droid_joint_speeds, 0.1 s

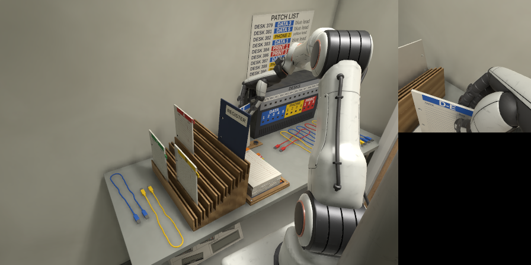R joints 37 31 78 17 90 -86, 619 -206 249, -20 41 -89, 94 32 -7, 9, tips 21 51 176, 34 80 178, 9 81 177, -14 60 79, -31 60 72. Torso joints 503. Base. Camera -100 373 705, 76 -37 -53, -44 -90 -1

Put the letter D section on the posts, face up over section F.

[0.19, 0.83, -0.70, -0.09, 1.13, -0.08, 0.92, 0.000, 0.000, 0.000, 0.000, 0.011, 0.000, 0.000, 0.000, 0.000, 0.000, 0.000, 0.016, 0.004, -0.010, 0.021, 0.001, 0.000, 0.000, 0.00]
